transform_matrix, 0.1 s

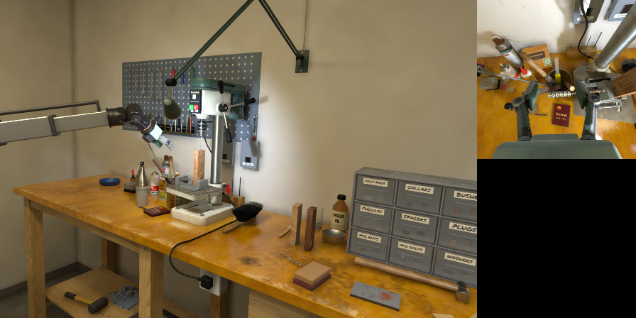R 954 -222 1214, 75 23 -62, 27 -96 -2, 66. Base. Camera 262 -1541 1372, 65 75 -14, 76 -65 5
matrix: 0.602 0.270 0.751 0.954 0.151 -0.962 0.226 -0.222 0.784 -0.023 -0.620 1.214; gripper: 0.066
base: 0.000 0.000 0.000

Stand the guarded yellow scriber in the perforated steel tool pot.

done
